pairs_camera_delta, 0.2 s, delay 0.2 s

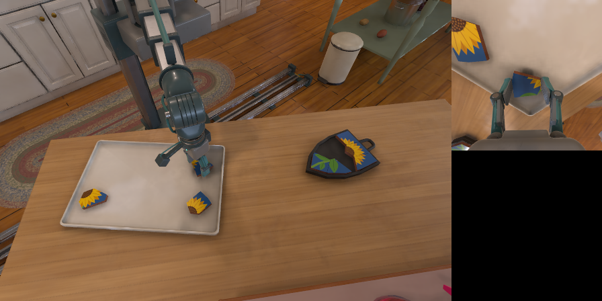R -82 42 696, 1 57 82, -68 -60 43, 54. Camera 627, -1 -57 -82

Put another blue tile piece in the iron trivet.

position x=+16 y=-28 z=-37 rotation rx=+0.3 ry=+4.0 rz=+5.9 grip=-9
